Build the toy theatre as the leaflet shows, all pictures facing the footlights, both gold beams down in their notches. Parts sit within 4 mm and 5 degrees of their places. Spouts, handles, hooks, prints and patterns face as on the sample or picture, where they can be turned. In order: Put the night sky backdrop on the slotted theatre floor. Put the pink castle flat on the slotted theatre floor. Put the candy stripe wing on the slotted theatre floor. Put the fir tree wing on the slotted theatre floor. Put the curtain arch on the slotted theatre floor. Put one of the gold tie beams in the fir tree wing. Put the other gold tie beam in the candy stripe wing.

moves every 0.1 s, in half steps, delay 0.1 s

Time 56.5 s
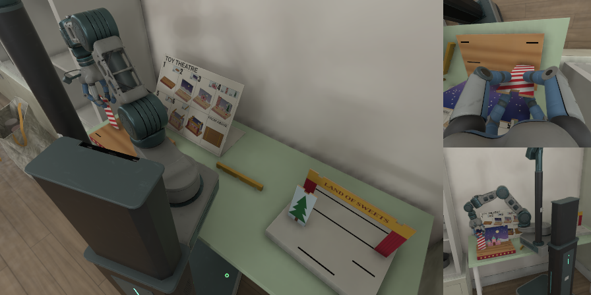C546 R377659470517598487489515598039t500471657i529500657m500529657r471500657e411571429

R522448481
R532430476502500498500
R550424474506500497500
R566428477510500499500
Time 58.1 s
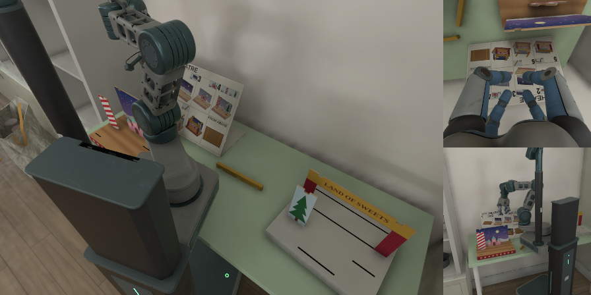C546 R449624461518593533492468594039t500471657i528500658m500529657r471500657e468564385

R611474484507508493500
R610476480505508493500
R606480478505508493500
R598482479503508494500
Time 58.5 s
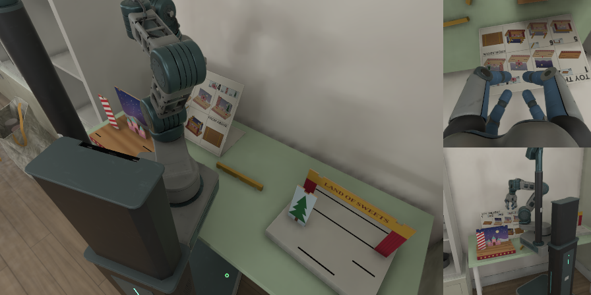C546 R472619458522590537495463593039t500471657i528500658m500529657r471500657e475570375

R575488484502506496500
R547494489502504496500
R522496496
R506498499
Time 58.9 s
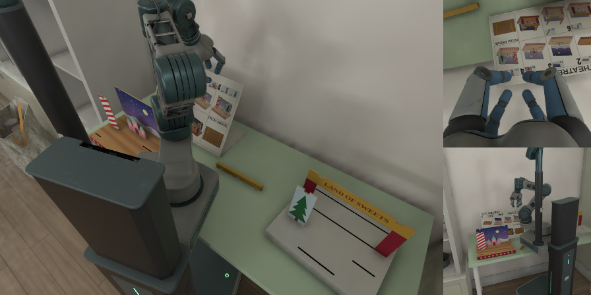C546 R486617455526589538498461592039t500471657i528500658m500529657r471500657e476573369

hold
hold
B499500500
B491500500
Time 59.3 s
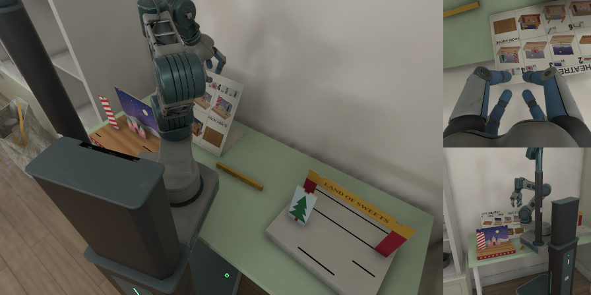C546 R486617455527589538498461592039t500471657i528500658m500529657r471500657e476573369

B478500500
B463500500
B453500501
B447500501
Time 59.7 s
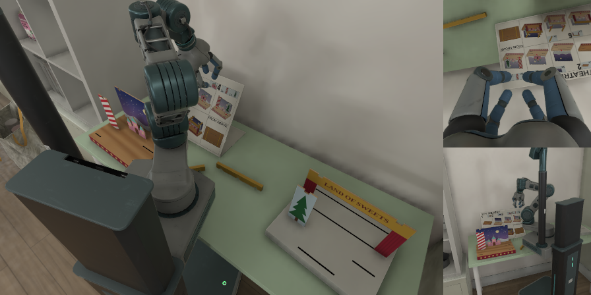C546 R482617444527589538498461592039t500471657i528500658m500529657r471500657e473573360

B447500500
B453500500
B464500500
B478500500
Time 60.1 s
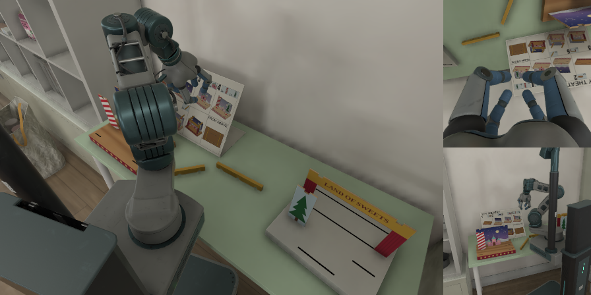C546 R475616422527588538497461592039t500471657i528500658m500529657r471500657e465573338

hold
hold
R514500498498500498500 B500500500
R529498487496502498500
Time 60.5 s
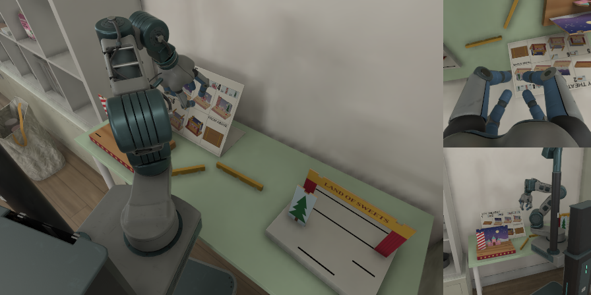C546 R474617420527589538497461592039t500471657i528500658m500529657r471500657e464573333

R556496476494504497500
R579498469491504493500
R590500460487504491500
R594502454485504492500
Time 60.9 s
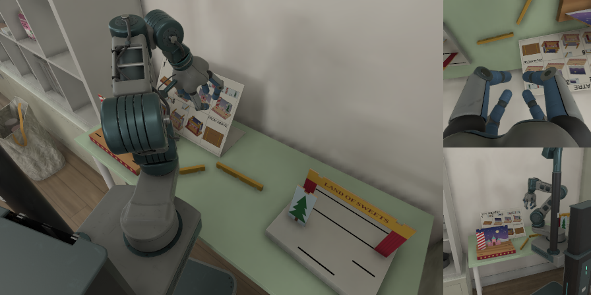C546 R488616414531589532498466594039t500471657i528500658m500529657r471500657e462573331

R598506453485504492500
R597508449485502492500e506494495
R593512446483502494500
R590516444481502496500
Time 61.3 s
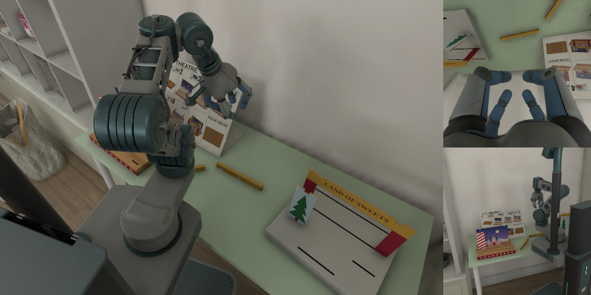C546 R508618403536591522498478597039t500471657i528500658m500529657r471500657e462572330

R588520440482502498500
R586522436482502500500
R581526435482502504500
R577532433483500506500
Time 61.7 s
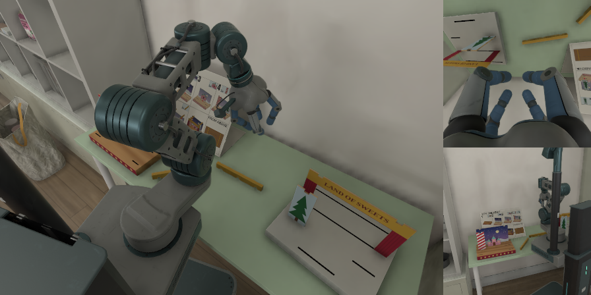C546 R527622389536593508499492600039t500471657i528500658m500529657r471500657e464569330

R575538431483500508500
R571540430483500510500
R569544430483500514500
R565548429486500516500
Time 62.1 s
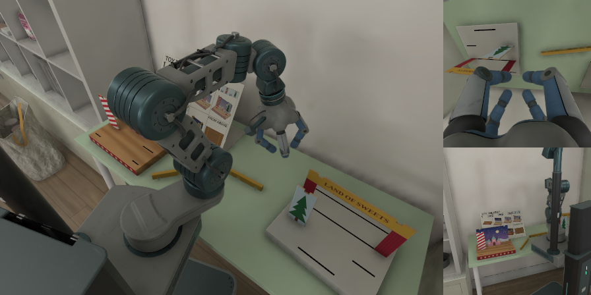C546 R541629376530595497499503600039t500471657i528500658m500529657r471500657e469564333

R559550431488500515500
R552546440490498515500
R535534456493498511500
R523522473497500506500
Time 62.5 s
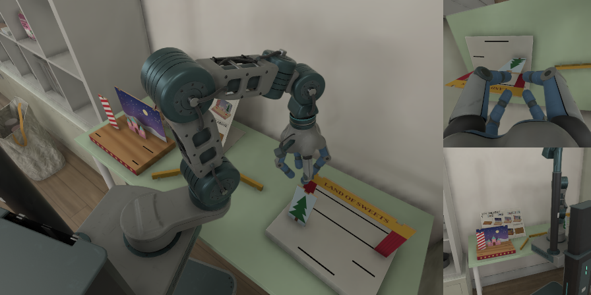C546 R555641360517598487497514599039t500471657i528500658m500529657r471500657e481559339

R509510487
hold
hold
hold
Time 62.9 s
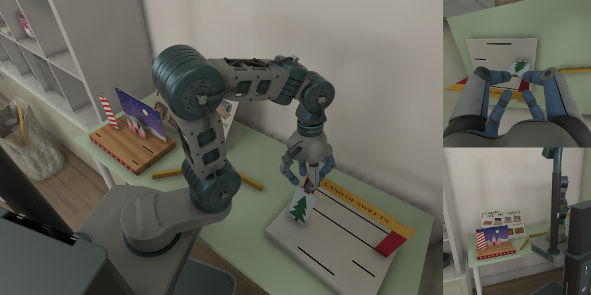C546 R557643358515598486497514599039t500471657i528500658m500529657r471500657e485558340

R502512500t500504501i494500500m500496501r504500501
R504524496
R505536493t500505500i494500499m500496500r505500500
R505542491t500506500i494500500m500494500r506500500
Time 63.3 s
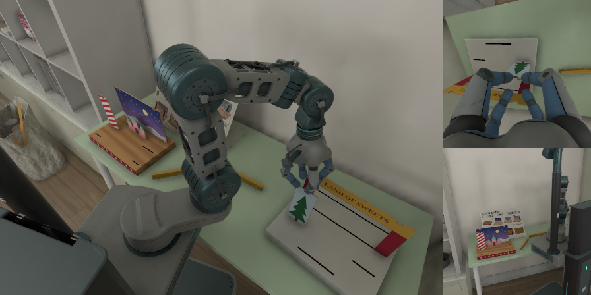C546 R557646357515598486497515599032t500475658i524500658m500526658r474500658e486558340

R505544493t500506500i495500500m500494500r506500500
R507542493t500505500i495500500m500495500r506500500
R506538495t500506500i495500500m500494500r506500500
R504530496t500506500i495500500m500494500r506500500
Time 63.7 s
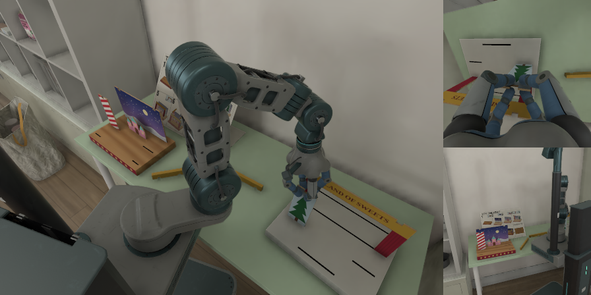C546 R559656356515598486497515599019t500482658i518500658m500520658r481500658e490558341

R502516498t500506500i495500500m500494500r506500500
Rt500506500i495500500m500494500r506500500
Rt500504498i494500497m500494497r506500497
Rt500512493i483500490m500482490r518500489
Rt500519487i472500481m500472481r529500480
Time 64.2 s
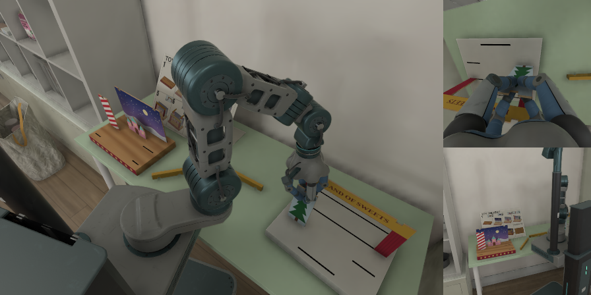C546 R559659355515598486497514599008t500487658i513500658m500514658r486500658e492558342

Rt500521486i470500478m500470478r531500477
Rt500520487m500471479r530500479
Rt500519488i471500479
R500498500
R500486500
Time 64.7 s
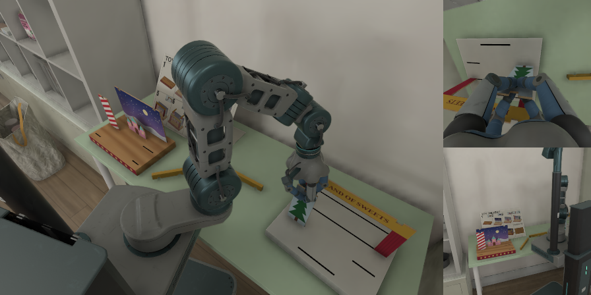C546 R559659355515598486497514599004t500489657i511500656m500512656r488500657e492558342

R500470500
R498454502
R495442509500500498500
R479434528501500494500
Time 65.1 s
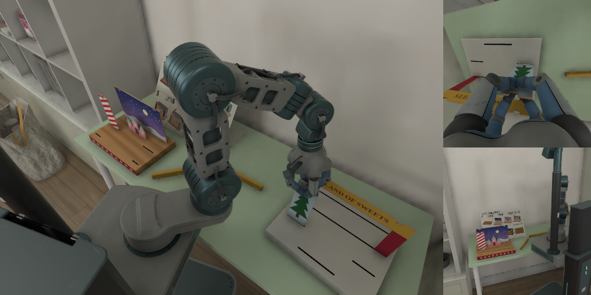C546 R559651356516598486497514599004t500489657i511500656m500512656r488500657e489558341

R463432552503500488500
R451438568504502483500
R444448575506502483500
R438456577506502485500
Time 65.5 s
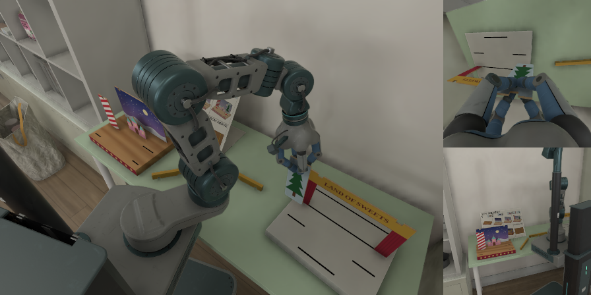C546 R551638367525596489499511599004t500489657i511500656m500512656r488500657e477560338

R436462579509502487500
R434466580509502489500
R432468578509500489500
R428472576511500491500e494508503
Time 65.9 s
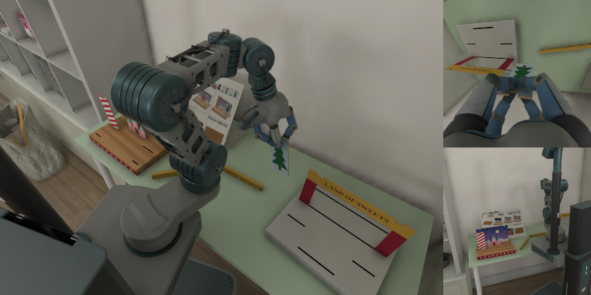C546 R537629384535594495501505600004t500489657i511500656m500512656r488500657e470563336

R425476573511500495500
R423480569510500497500
R419484567510500497500
R415488566510498499500
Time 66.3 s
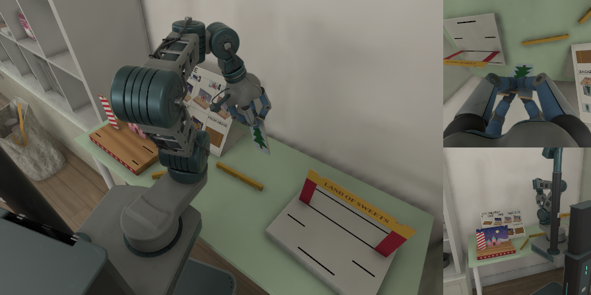C546 R523625398539592502501498600004t500489657i511500656m500512656r488500657e468564338

R412492560508498501500
R409498554506496503500
R405504549
R402510541500496504500
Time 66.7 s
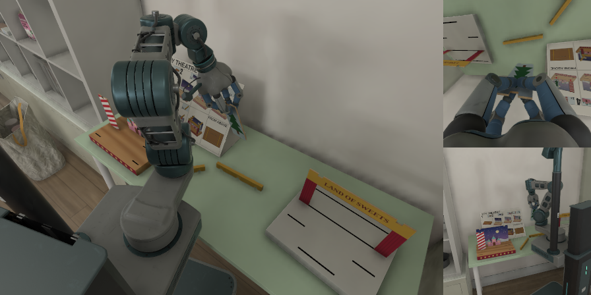C546 R501623412539592509499491600004t500489657i511500656m500512656r488500657e466564343

R400514539497496506500
R399518535495494507500
R401520531495494507500
R400522527493494509500
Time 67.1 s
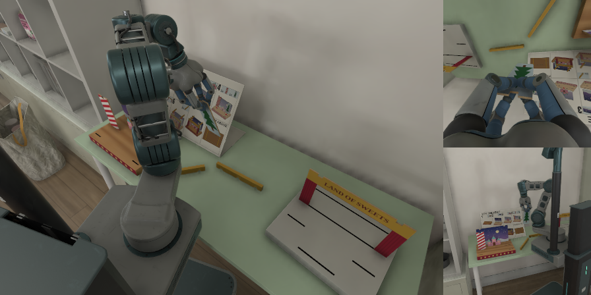C546 R479627420536593507496494600004t500489657i511500656m500512656r488500657e462562351

R400524527491496511500
R400524527489496511500
R400524527489496511500
R401522529489496511500
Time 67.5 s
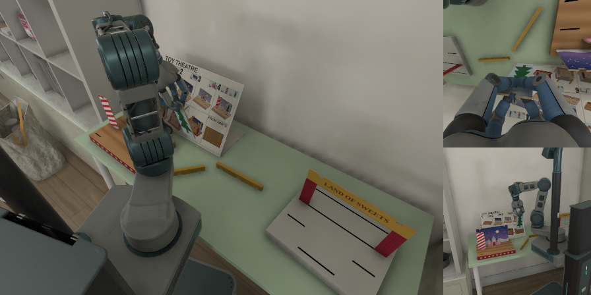C546 R457632425530596501494500600004t500489657i511500656m500512656r488500657e455559361

R401524531487496513500
R401526533487496513500
R403528533487498513500
R411530530489498513500
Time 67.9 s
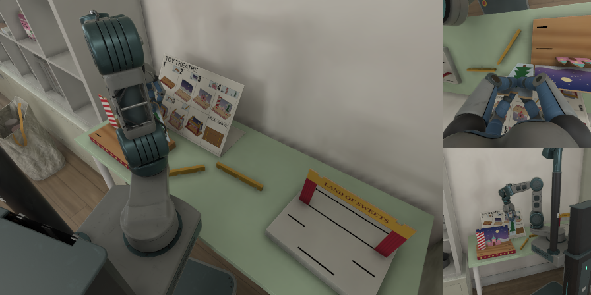C546 R435637431522597493491510599004t500489657i511500656m500512656r488500657e445558372

R424534526491498513500
R450532520495498511500
R477528511497500506500
R494516505
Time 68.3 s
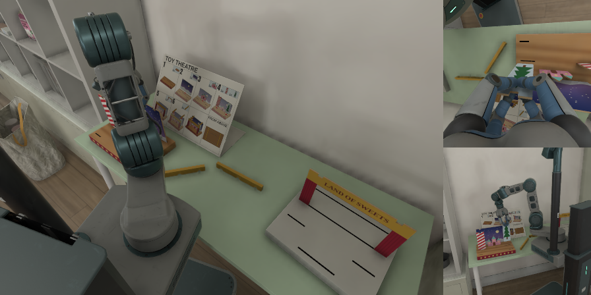C546 R421645436517598487489515598004t500489657i511500656m500512656r488500657e436559381

hold
hold
hold
hold
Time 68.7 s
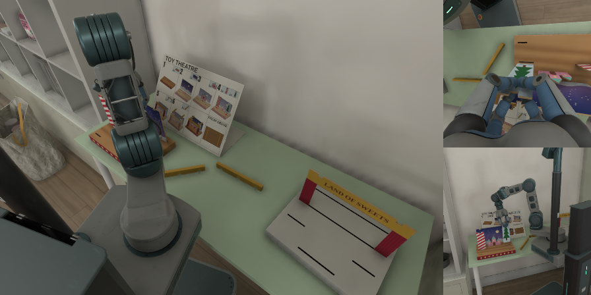C546 R420646436515598486489516598004t500489657i511500656m500512656r488500657e436559382

hold
R500508500
R498516500
R498524500i471499479m500472480r530499479
R500526500
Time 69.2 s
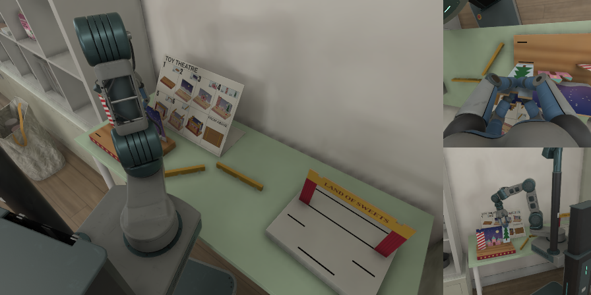C546 R420648436515598486490515598004t500489657i511500656m500512656r488500657e436559383

R500524500
R500520500i471499479r530499479
R500516500i471499479r530499479
R502512500i471499479r530499479
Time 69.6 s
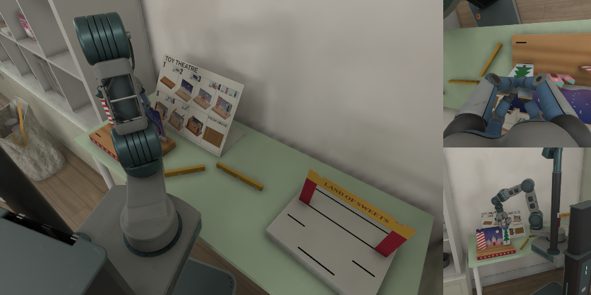C546 R420653436515598486490516598004t500489657i511500656m500512656r488500657e435559385

R502508500i471499479r530499479
R500506500i471499479r530499479
Ri471499479r530499479
Ri471499480r530499479
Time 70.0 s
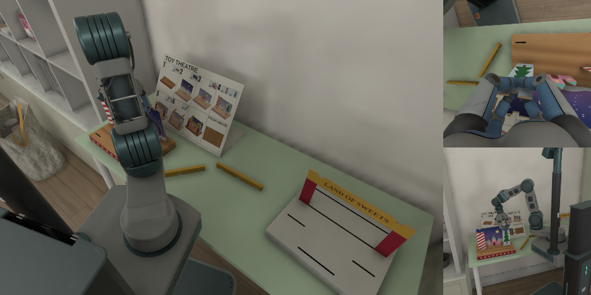C546 R420655436515598486490515598004t500489657i511500656m500512656r488500657e435560385

Ri471499480r530499479
Ri471499479r530499479
Ri471499479r530499479
R500506500i471499479r530499479
R500512498i471499479r530499478
R500516498i471499479r530499478
R500516498i471498479r530498478
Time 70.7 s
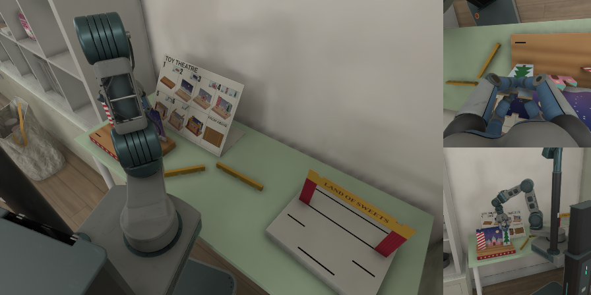C546 R420656436515598486489516598004t500489657i511500656m500512656r488500657e434560386

R500512500i471498479r530498479
R500508500i471498479r530498479
Ri471498479r530498478
R500502500i471498479r530498478
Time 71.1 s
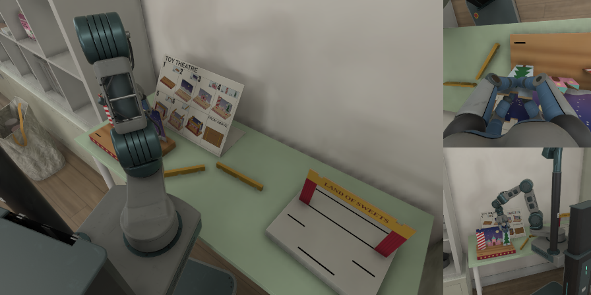C546 R420659436515598486490515598004t500489657i511500656m500512656r488500657e434560387

Ri471498479r530498478
Ri471498479r530498478
Rt500514491i478499485m500478486r523499485
Rt500505498i492499496m500492496r508499496
Rt500499500i501500500m500501500r499500500
Rt500497500i503500500m500503500r497500500
Rt500495500i505500500m500505500r495500500
Rt500484500i516500500m500515500r485500500
Rt500482500i517500500m500517500r483500500
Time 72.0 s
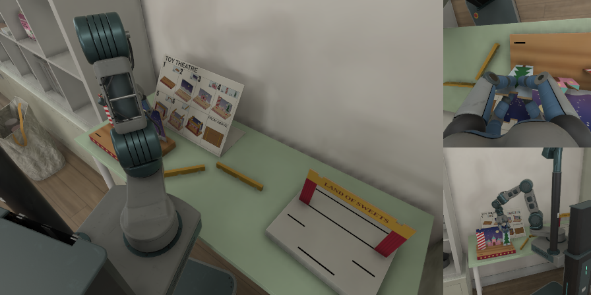C546 R420659436515598486489515598014t500484657i516500657m500517657r483500657e434560387

Rt500490500i511500500m500510500r490500500
Rt500498500i503500500m500503500r497500500
Rm500499500r501500500
hold
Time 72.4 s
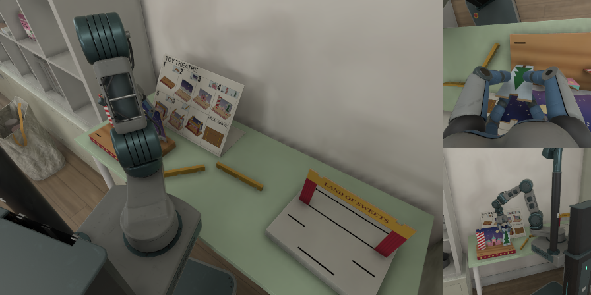C546 R420660436515598486489515598040t500471657i529500657m500530657r470500657e434560387

hold
R502498500
R508486495
R513470489
R522448481
R532432476502500498500
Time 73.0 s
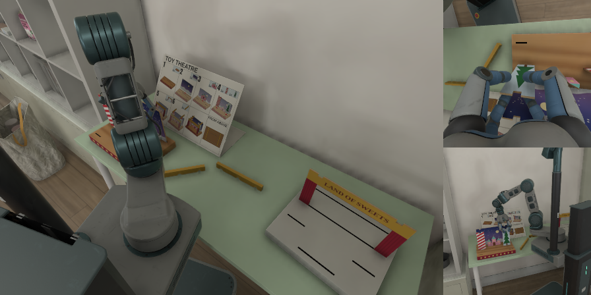C546 R421656435515598486489515598039t500471657i528500657m500529657r471500657e435559385

R548424475504500498500
R564428477506500495500
R582440481511502493500
R597454485515504490500
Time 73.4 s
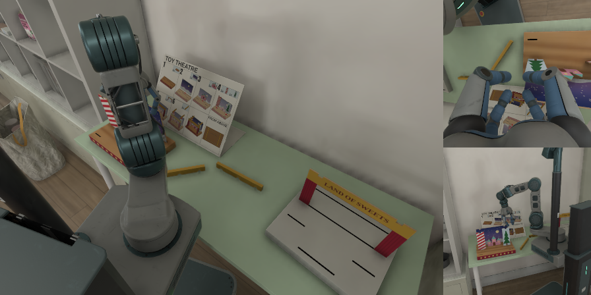C546 R431641430517598490490512599038t500471657i528500657m500529657r471500657e444558373

R605464485517504490500
R609470486517504488500
R611474488517504486500
R611478486517504486500
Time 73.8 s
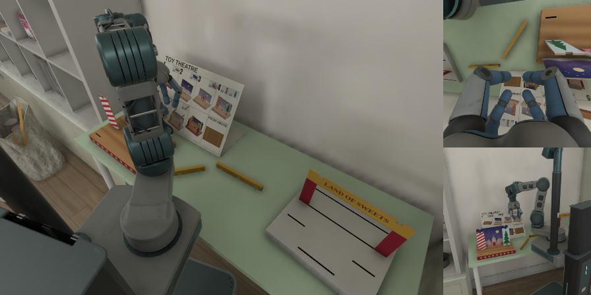C546 R453633427522598502493500600038t500471657i528500657m500529657r471500657e455559361

R611480484515504488500
R610482480513504489500
R610484478513504487500
R610484474511504487500
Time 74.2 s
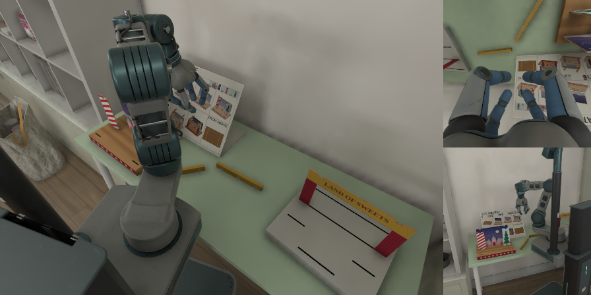C546 R476628424529595512495489599038t500471657i528500657m500529657r471500657e463562351

R609484468507504487500
R609486462503504488500
R604488458501502490500
R601492453497502490500
